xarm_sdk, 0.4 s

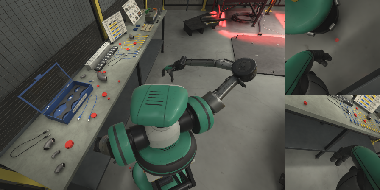R 464 -262 1042, 0 1 -100, 96 28 0, 77, tips 15 1 125, 23 93 125, 6 92 125, -10 40 66, -22 39 59. L 281 347 402, 48 56 -68, 43 52 74, 75, tips 15 -19 125, 24 -110 121, 4 -108 126, -10 -40 66, -21 -39 60. Base. Camera -233 141 1797, 62 -16 -76, -35 -93 -9
right.set_servo_cartesian([463.6, -262.0, 1041.6, 179.9, -0.5, 106.5])
right.set_gripper_position(679)
right.move_thumb(15.1, 0.8, 124.7)
right.move_index(23.5, 92.7, 125.3)
right.move_middle(6.1, 92.2, 125.4)
right.move_ring(-9.6, 40.4, 65.5)
right.move_little(-21.5, 39.5, 59.3)
left.set_servo_cartesian([281.1, 346.8, 402.1, 132.5, 0.7, 139.9])
left.set_gripper_position(664)
left.move_thumb(15.0, -19.3, 124.5)
left.move_index(23.7, -110.4, 121.1)
left.move_middle(4.3, -108.1, 125.7)
left.move_ring(-9.8, -40.1, 66.1)
left.move_little(-21.4, -39.3, 59.8)
base.move(0.0, 0.0, 0.0)

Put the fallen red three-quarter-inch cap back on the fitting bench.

right.set_servo_cartesian([463.5, -262.0, 1041.6, 179.8, -0.5, 106.5])
left.set_servo_cartesian([273.9, 342.5, 383.6, 132.5, 0.7, 139.9])
left.set_gripper_position(719)
left.move_thumb(14.9, -19.5, 124.5)
left.move_index(24.2, -122.2, 115.1)
left.move_middle(4.3, -109.7, 124.7)
base.move(-0.1, 0.1, 0.0)
